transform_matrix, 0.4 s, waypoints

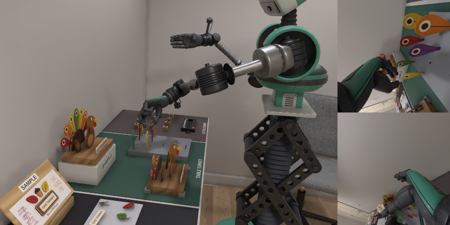R 471 -200 458, 16 99 -1, 99 -16 -5, 96, tips 15 -12 123, 21 106 124, 4 106 125, -13 107 122, -28 104 102. L 529 198 134, 1 77 -64, -100 0 -2, 14, tips 15 -32 125, 24 -61 126, 6 -61 125, -10 -40 66, -22 -39 59. Base. Camera 202 1407 589, 19 -93 -30, -98 -21 5
right matrix: 0.050 0.986 0.159 0.471 0.005 -0.159 0.987 -0.200 0.999 -0.048 -0.013 0.458; gripper: 0.096; thumb: 0.015 -0.012 0.123; index: 0.021 0.106 0.124; middle: 0.004 0.106 0.125; ring: -0.013 0.107 0.122; little: -0.028 0.104 0.102
left matrix: 0.015 -1.000 0.011 0.529 -0.642 -0.001 0.767 0.198 -0.767 -0.018 -0.642 0.134; gripper: 0.014; thumb: 0.015 -0.032 0.125; index: 0.024 -0.061 0.126; middle: 0.006 -0.061 0.125; ring: -0.010 -0.040 0.066; little: -0.022 -0.039 0.059
base: 0.000 0.000 0.000

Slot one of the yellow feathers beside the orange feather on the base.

left matrix: 0.039 -0.999 0.037 0.528 -0.644 0.003 0.765 0.200 -0.764 -0.054 -0.643 0.091; ring: -0.010 -0.040 0.065; little: -0.021 -0.039 0.059
